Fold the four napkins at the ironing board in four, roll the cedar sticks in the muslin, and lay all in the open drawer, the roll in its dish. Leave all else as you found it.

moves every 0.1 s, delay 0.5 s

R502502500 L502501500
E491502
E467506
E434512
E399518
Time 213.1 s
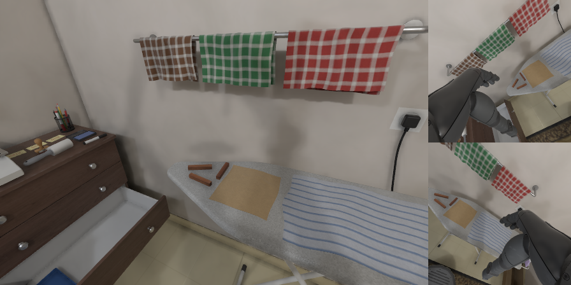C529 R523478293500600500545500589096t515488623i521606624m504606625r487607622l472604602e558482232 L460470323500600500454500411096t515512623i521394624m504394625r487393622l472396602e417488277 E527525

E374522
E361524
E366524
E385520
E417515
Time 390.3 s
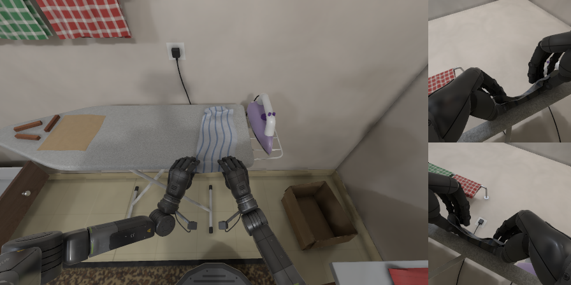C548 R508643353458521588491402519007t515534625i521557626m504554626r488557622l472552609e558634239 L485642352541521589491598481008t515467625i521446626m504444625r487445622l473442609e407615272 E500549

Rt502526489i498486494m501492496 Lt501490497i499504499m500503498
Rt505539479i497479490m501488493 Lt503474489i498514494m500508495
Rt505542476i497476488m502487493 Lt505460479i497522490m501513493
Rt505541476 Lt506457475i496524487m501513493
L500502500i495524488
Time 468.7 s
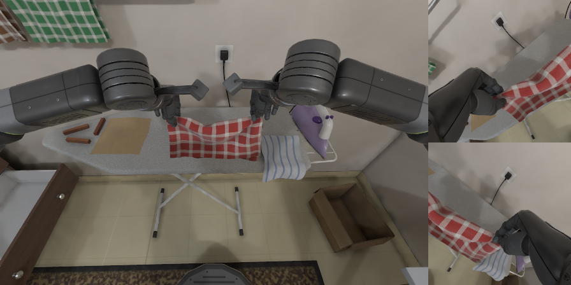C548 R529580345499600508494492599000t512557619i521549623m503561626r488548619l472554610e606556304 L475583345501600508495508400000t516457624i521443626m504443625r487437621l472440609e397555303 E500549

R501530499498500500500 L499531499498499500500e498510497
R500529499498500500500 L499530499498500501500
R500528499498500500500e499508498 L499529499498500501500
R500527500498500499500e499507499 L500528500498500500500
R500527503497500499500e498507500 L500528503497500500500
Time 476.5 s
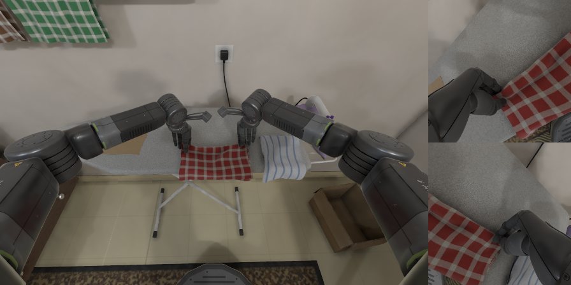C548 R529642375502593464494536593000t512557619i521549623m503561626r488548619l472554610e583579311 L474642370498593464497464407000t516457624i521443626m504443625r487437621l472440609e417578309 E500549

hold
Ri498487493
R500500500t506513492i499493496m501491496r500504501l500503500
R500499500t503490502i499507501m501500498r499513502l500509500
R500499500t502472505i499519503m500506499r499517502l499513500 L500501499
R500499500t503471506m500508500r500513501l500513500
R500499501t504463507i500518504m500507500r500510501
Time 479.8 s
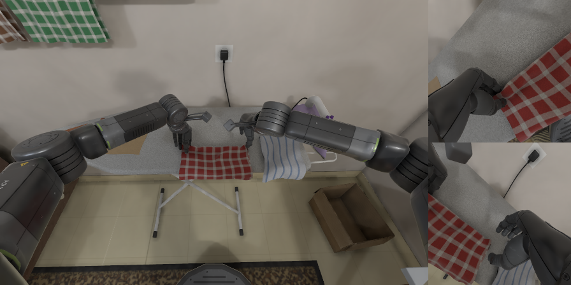C548 R529622366500600507485493599046t515516625i521577626m504578625r488578621l472580610e604574302 L474644371498593462496462407000t516457624i521443626m504443625r487437621l472440609e419579310 E500549

R498501492505498501500t500493500i500507500m500506500r500506500l500505500
R496502487508497502500t500488500i500512500m500512500r500512500l501508500
R494502483510496502500t500489500i500511500r500511500l501508499
R493501481512496503500
R491502479514496503500l500504499
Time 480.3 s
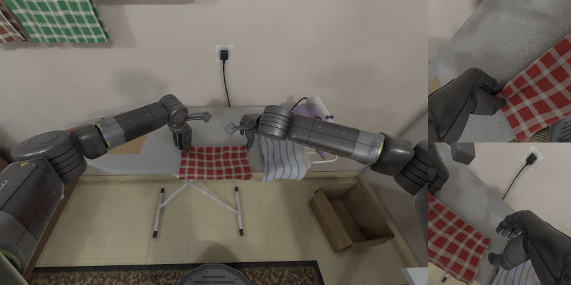C548 R529621365499600509485491598046t515516625i521577626m504578625r488578621l472580610e605575301 L474644371498593462497462407000t516457624i521443626m504443625r487437621l472440609e419579310 E500549

R490503480514495504500
R487503479514495504500
R487503481514495504500e503514489
R486504481515495503500e502515489
R486504482515495503500
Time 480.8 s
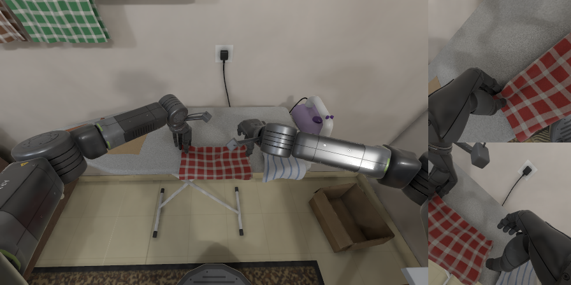C548 R527621359495597523481476595069t515505625i521589626m504589625r488590622l473587610e609579296 L474644371498593462497462407000t516457624i521443626m504443625r487437621l472440609e419579310 E500549

R485505482514495504500
R483507482514496505500
R482509482514497505500
R480512481514497506500
R478514481515497506500e487524489
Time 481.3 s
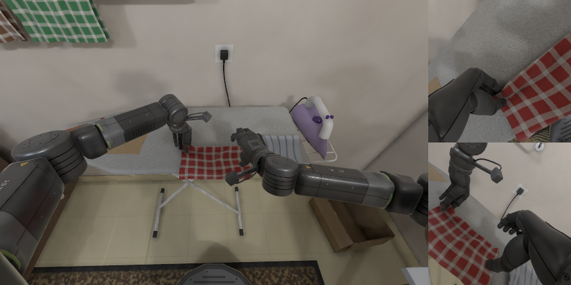C548 R521622351486588546475452584071t515504625i521590626m504590625r488590621l473591609e611587290 L474644371498593462497462407000t516457624i521443626m504443625r487437621l472440609e419578310 E500549

R476518481515497506500
R474520482515497506500
R473522484514496505500
R473522487514496505500
R472524490514497506500e470520498
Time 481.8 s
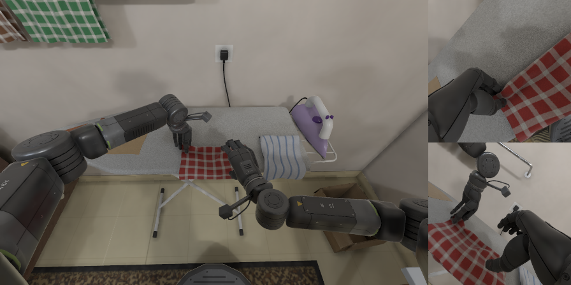C548 R512625343476573564475431568071t515504625i521590626m504590625r488590621l473591609e608599282 L474644371498593462497462407000t516457624i521443626m504443625r487437621l472440609e419579310 E500549

R471526492514497506500e466519501
R470528496514498505500e460518502
R470530501512499505500e456518501
R470531504510500505500e452516501
R472531507509500504500
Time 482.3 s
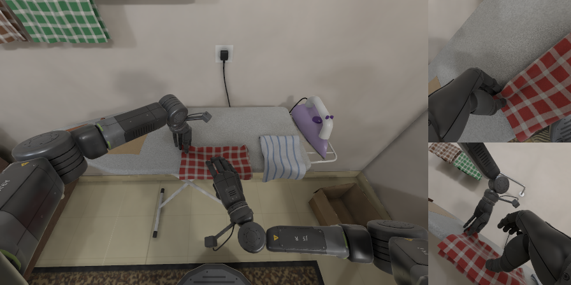C548 R499634335465552578479414548071t515504625i521590626m504590625r488590621l473591609e597612277 L474644371498593462496462407000t516457624i521443626m504443625r487437621l472440609e419579310 E500549

R477526507507500503500
R484520505505500502500
R492512503
hold
hold
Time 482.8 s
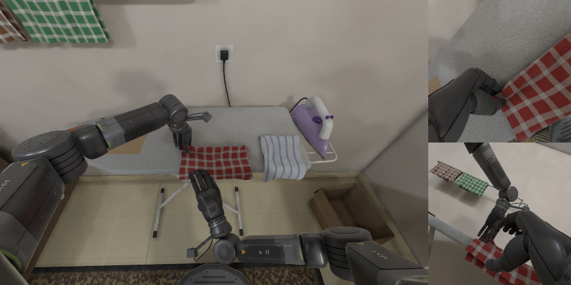C548 R484647334459529586488404527071t515504625i521590626m504590625r488590621l473591609e576622277 L474644371498593462496462407000t516457624i521443626m504443625r487437621l472440609e419579310 E500549

hold
hold
hold
R502501500
hold
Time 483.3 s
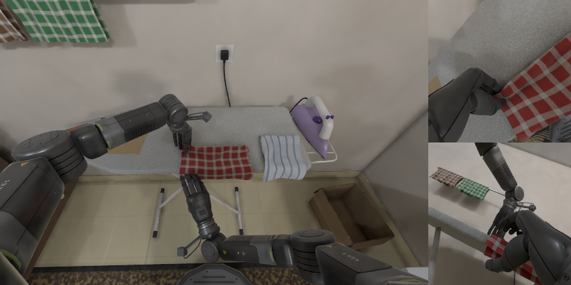C548 R476655337457521588491402519071t515504625i521590626m504590625r488590621l473591609e561624276 L474644371498593462496462407000t516457624i521443626m504443625r487437621l472440609e419578310 E500549

hold
hold
R499501502t500496500i500504500m500504500r500504500l499504498
R498501504t500495500i500505500m500505500r500505500l499505498
R497501507
R496501509
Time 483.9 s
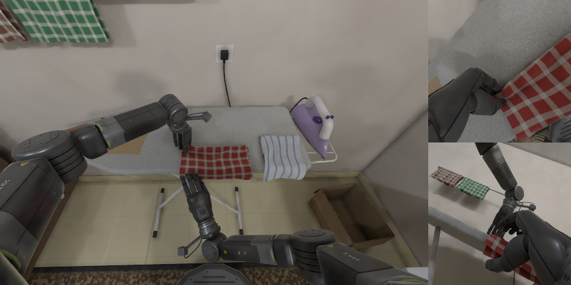C548 R477655337458522588491402519071t515504625i521590626m504590625r488590621l473591609e562624277 L474644371498593462496462407000t516457624i521443626m504443625r487437621l472440609e419578310 E500549

R496501512501500500500
R498501513
R499501515
R500500516
R500500517l500502499
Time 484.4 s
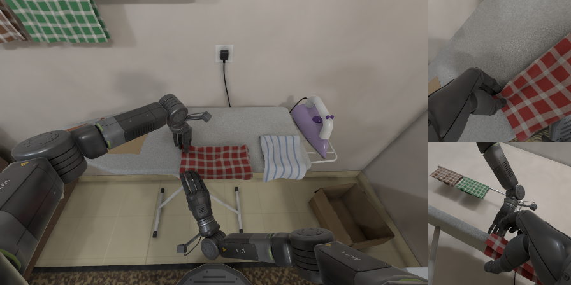C548 R476655339458521588491402519080t515499625i522594626m504594625r487595622l472593608e560624277 L474644371498593462496462407000t516457624i521443626m504443625r487437621l472440609e419578310 E500549

R500501517
R500501515
R501500513
R501499509
R501496505
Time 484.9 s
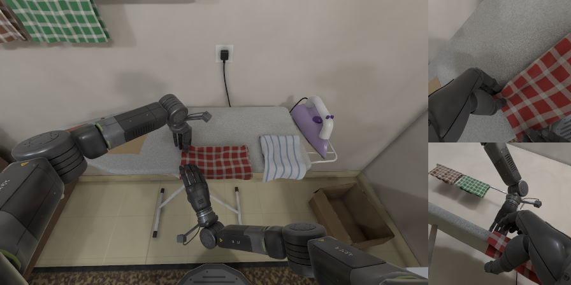C548 R475654347458521588491402518081t515499625i522594626m504595625r487595621l472594607e556623280 L474644371498593462496462407000t516457624i521443626m504443625r487437621l472440609e419578310 E500549

R501491502
R501486500
R501486498
R501488494
R500491490
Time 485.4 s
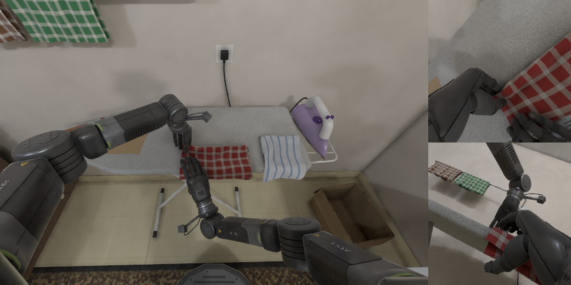C548 R474654354458521588491402519081t515499625i522594626m504595625r487595621l473593608e553621282 L474644371498593462496462407000t516457624i521443626m504443625r487437621l472440609e419578310 E500549

R500493488
R500492489
R501491492
R500491495
R501494497
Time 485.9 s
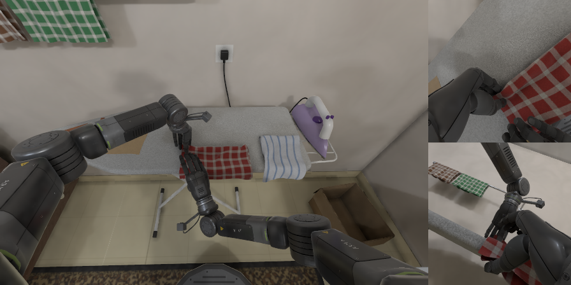C548 R475648353458521588491402519081t515499625i522595626m504595625r487595621l473593608e558620284 L474644371498593462496462407000t516457624i521443626m504443625r487437621l472440609e419578310 E500549

hold
hold
hold
hold
hold
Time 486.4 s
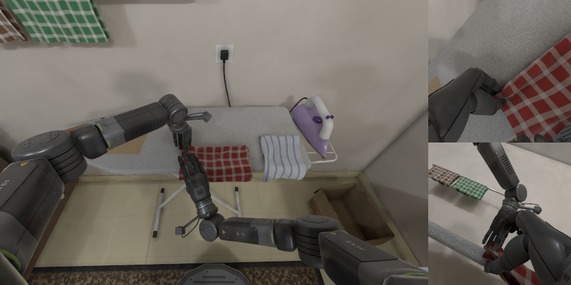C548 R474643349458521588490402519081t515498625i522595626m504595625r487595621l473593608e563620283 L474644371498593462496462407000t516457624i521443626m504443625r487437621l472440609e419578310 E500549

hold
hold
Rt500504500i499497500m500495500r500495500l500494502
hold
Rt500504500m500495500r500495500l500494501
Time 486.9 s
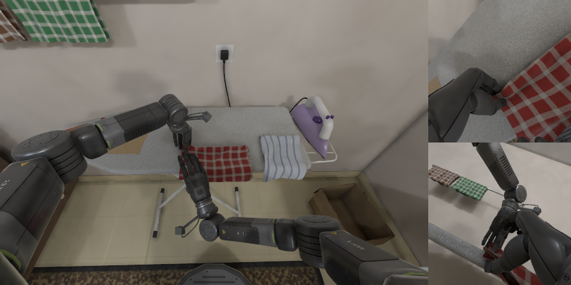C548 R474643349458521588491402519081t515498625i522595626m504595625r487595621l473593608e563620283 L474644371498593462496462407000t516457624i521443626m504443625r487437621l472440609e419578310 E500549

Rt500504500i500497500m500495500r500495500l499499499
Rt500504500m500495500r500495500l499501499
Ri500497500m500495500r500495500l499503498
Rt500504500i500497500m500495500r500495500l499503498
Rt500504500m500495500r500495500l499503498
Rt500504500i500497500m500495500r500495500l499507498
Rt500504500i500497500m500495500r500495500l499508498
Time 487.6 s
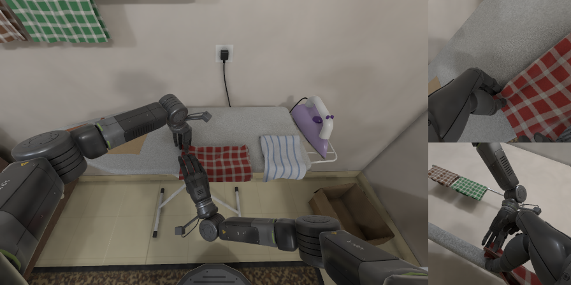C548 R474643349458521588491402519072t515503625i521591626m504589625r488589621l474583611e563620283 L474644371498593462496462407000t516457624i521443626m504443625r487437621l472440609e419578310 E500549

R501501499t500504500m500495500r500495500
Rt500504500i500497500m500495500r500495500
Rt499504500i500497500m500495500r500495500
Rt499505500i500496500m500495500r500495500
Ri500496500m500495500r500495500
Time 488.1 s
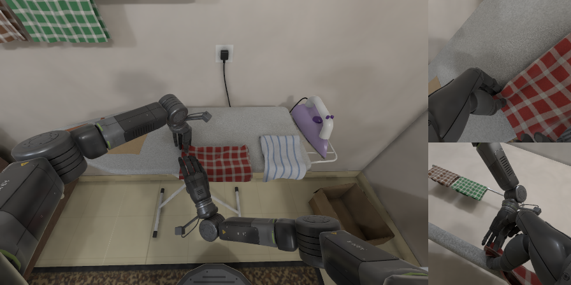C548 R474643349458521588491402519061t515508625i521587626m504581625r488582621l473583611e563620283 L474644371498593462496462407000t516457624i521443626m504443625r487437621l472440609e419578310 E500549

Ri500496500m500495500r500495500
Rt500505500i500495500m500495500r500495500
Ri500495500m500495500r500495500
Ri500494500m500495500r500495500
Rt499505500i500494500m500495500r500495500
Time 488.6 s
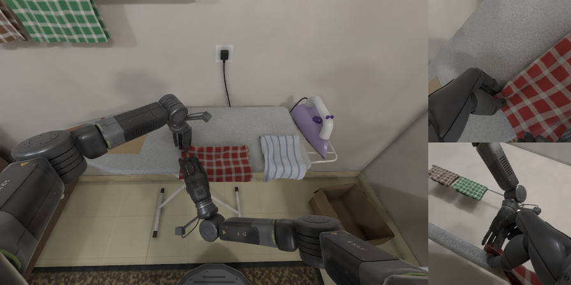C548 R475643348458521588491402519051t515511625i521582626m504573625r488574622l472590609e563620283 L474644371498593462496462407000t516457624i521443626m504443625r487437621l472440609e419578310 E500549

Rt499506500i500493500m500495500r500495500
Ri500493500m500495500r500495500
Rt499507499i500493499m500495500r500495500
Rt499508499i500493499m500495500r500495500
Ri500494500m500495500r500495500
